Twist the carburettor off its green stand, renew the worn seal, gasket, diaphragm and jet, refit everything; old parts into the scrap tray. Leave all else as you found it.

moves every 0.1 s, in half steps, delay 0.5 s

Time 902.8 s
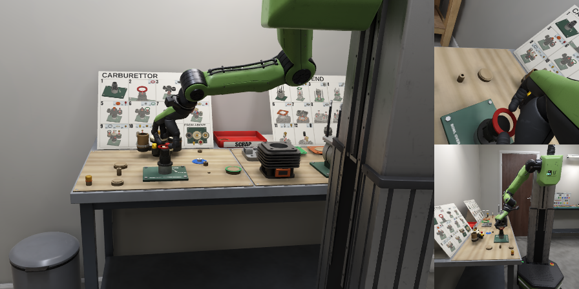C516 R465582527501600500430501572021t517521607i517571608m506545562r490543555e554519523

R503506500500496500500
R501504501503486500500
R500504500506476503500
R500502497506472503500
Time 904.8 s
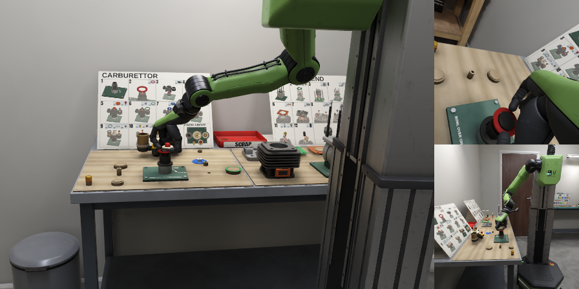C516 R465585527498600503418497557021t516522606i517571608m506545562r490543556e557517524

R500512500493526496500
R500512500496516496500
R501512501501496499500
R501512501504482501500t504512497i502487496
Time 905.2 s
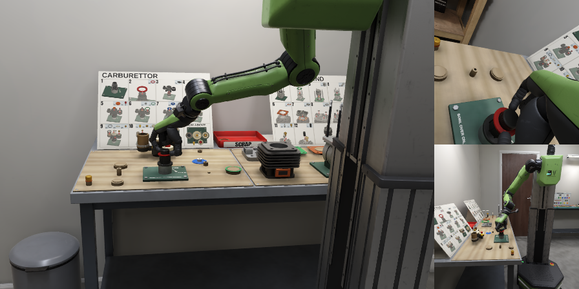C516 R465588526500600500422499563021t515522606i517572608m506545562r490543556e555519522

R501510501503484500500t501504499i501495499
Rt498499500i500501500
R500510500t497498500i500502500
Rt497496501i500503501
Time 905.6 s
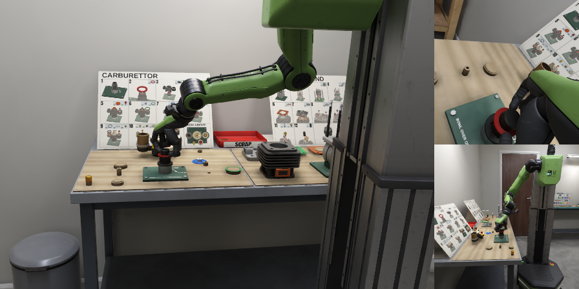C516 R465588526500600498428502569021t514522606i517572606m506545562r490543556e554521520

Rt498496501i500504501
R500502500500500500500t500494503i499506503m500498504r500498504
Rt501496502m500499509r500499505
Rt502497502i499503502m500498510r500499505
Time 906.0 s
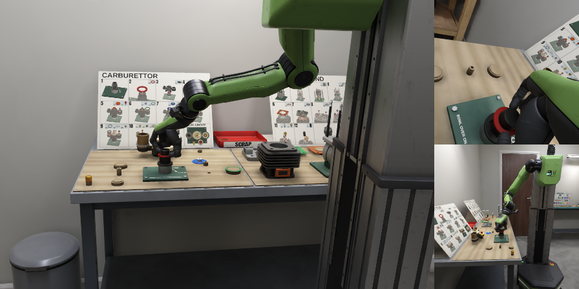C516 R465589526500600500423500564023t515521606i517573606m506545562r490543556e555520521

Rm500501512r500499505
R500504500m500501511r500499505
R500492500500500500500m500503510r500499504
R499478501501500501500m499502510
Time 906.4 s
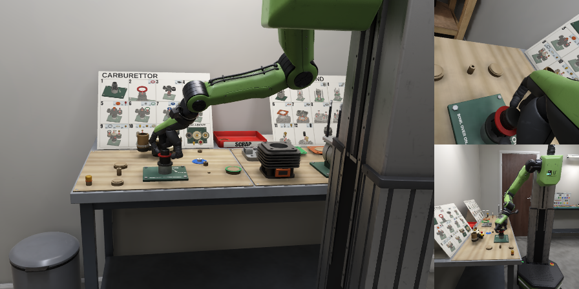C516 R465589526500600500423500564031t514515608i516579609m506543564r490542559e555520521

R499460501504502501500m499502505
R501446499504502501500m500500498
R503450497503502503500m500499495
R501466499503500503500m500499495
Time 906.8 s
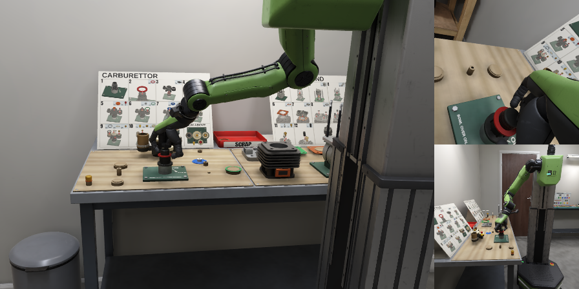C516 R465587526500600500424500564033t515514609i516580610m507543575r490541565e555519522

R500484500
hold
hold
Ri500500501
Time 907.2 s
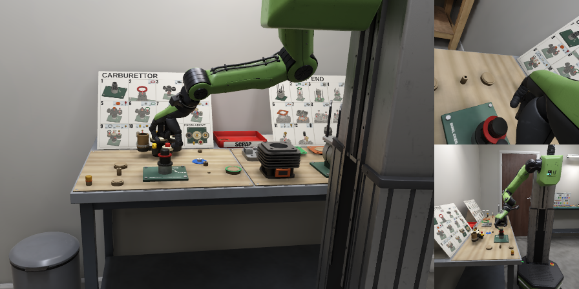C516 R465577527498600503425497565033t515514609i516580610m506544577r490540566e556514527

Rt501498503i500503505m500500504
Rt503492510i502511512m499505522
Rt503483513i505520513m499525542
Rt500479510i506519509m501549543
R499498499t498483504i505512502m501550527
Rt498492500i504505500m501536507
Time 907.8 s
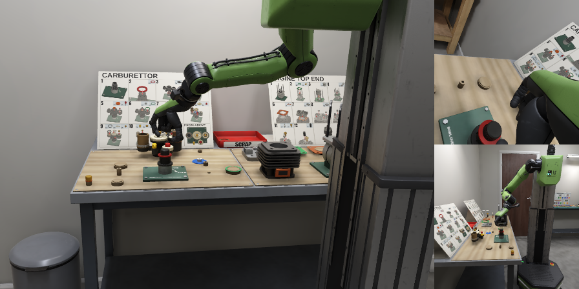C516 R465575527498600504424496565033t515513609i516580610m506544575r490540566e556513529

Rt499497499m500519500
hold
hold
R498494517499522499500t499504501i500498501m500498500
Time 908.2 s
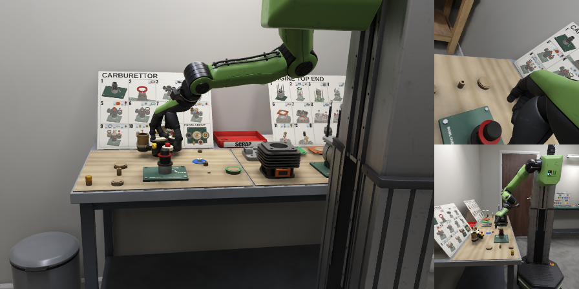C516 R465575527498600504424496565082t517493624i521603625m506578623r490540566e556513529

R494488533499542499500t499516501i500490501m500488500
R490488540499550499500t500517501i500488501m500487500
R490488543500554500500t500509500i500488500m500487500
R490486543500554500500t500504500i500496500m500495500
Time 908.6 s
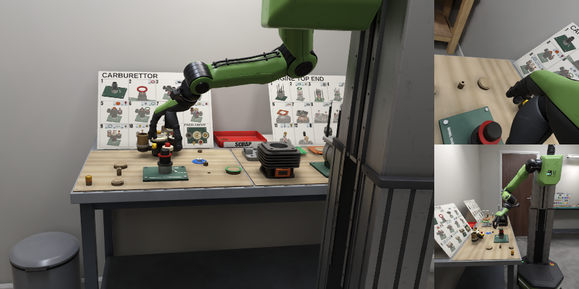C516 R465575527497600504424496565096t516488623i524606624m506605625r490540566e556513529

R490488543500554500500i500495500m500496500
R490490546503548500500t500507500i500498500
R488494554504542498500t500501500i500497500
R482498573507534498500
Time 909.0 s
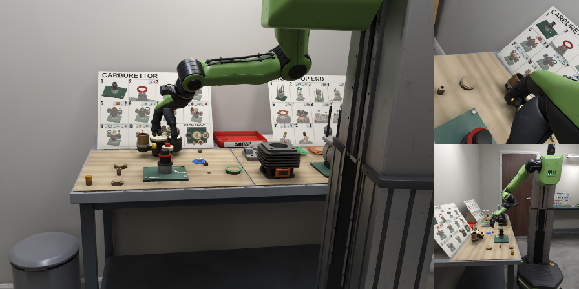C516 R463573533499600503448497585076t515503624i524595625m506594625r490540566e548517527

R477502590510528498500
R474508602507524498500
R476512600504522498500
R479508581503518500500
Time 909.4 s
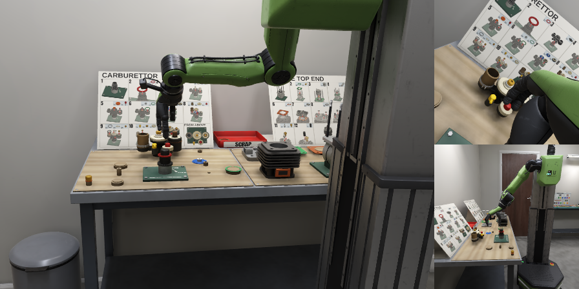C516 R461571543500600504484496599067t515508624i524590625m506589625r490540566e538519526

R487504559501512501500
R496502531
hold
hold
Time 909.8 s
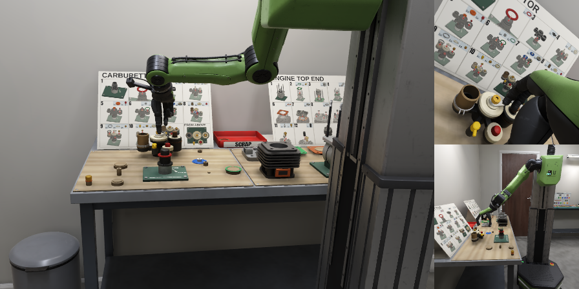C516 R456573563503600508506492599067t515506624i524588625m506588625r490540566e525518527

R501498499500500500500
R500498500
R500502500
R500514500499498501500
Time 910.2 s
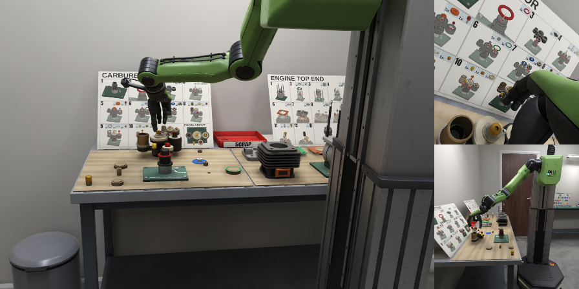C516 R453574574504600508513491599067t515506624i524588625m506588625r490540566e520516528

R500528500496498502500
R500536500496498502500
R499538499494500503500
R500536500496500502500
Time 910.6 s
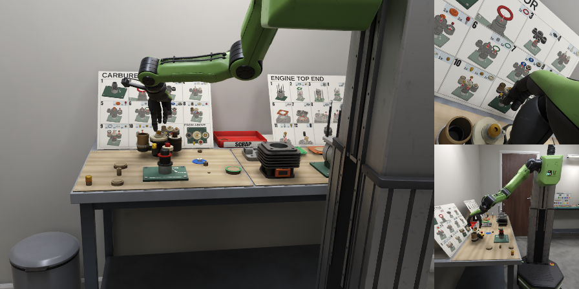C516 R453574574504600509513491599067t515506624i524588625m506588625r490540566e520516528

R500528500496500502500
R500516500
hold
hold
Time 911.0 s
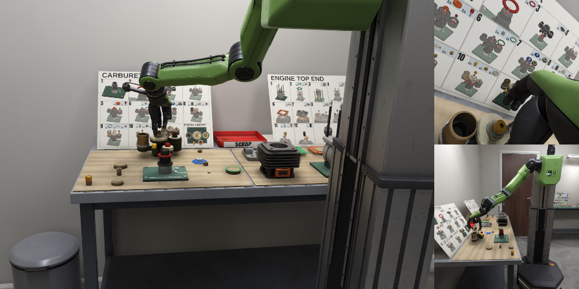C516 R453580574503600506512494599068t515506624i524588625m506588625r490540566e519518526

Rt500505500i500496500m500496500
Rt500506500i500495500m500495500
Ri500495500m500495500
Rt500505500i500495500m501495500
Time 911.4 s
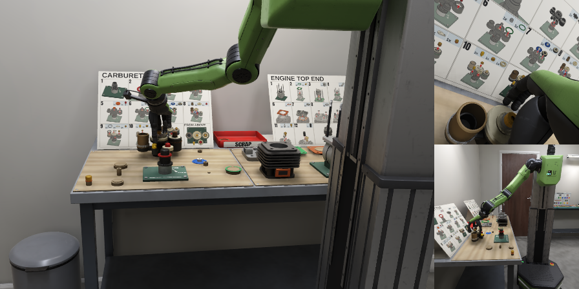C516 R453585574502600503512496599067t515506624i524588625m506588625r490540566e518519525

Rt500504500i500495500m501495500
Rt500504500i500495500m501500500
Rt500504500i500498500m500498500
Rt501516498i499493499m499493498r500500498
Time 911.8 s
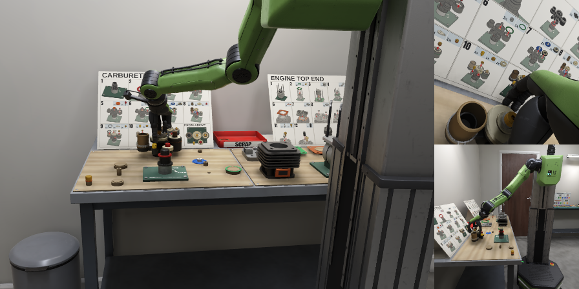C516 R453585574502600503512496599059t515511624i524584625m506584625r490540566e518519525

Rt502526495i499488498m499487497r500500497
Rt502528494i499486498m499486497
Rt502529494i499485498m500485497r500500497
R500490500503500500500m500485497r500500497
R501480499
R500470500504500498500t503530493r500500497
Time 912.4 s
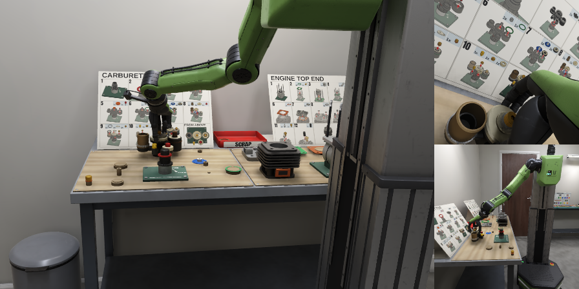C516 R453585574502600503512496599051t515515624i524580625m506581625r490540565e518519525

R500464500504500498500
R500460500506500497500
R501462499r500501498
R499476499503500500500
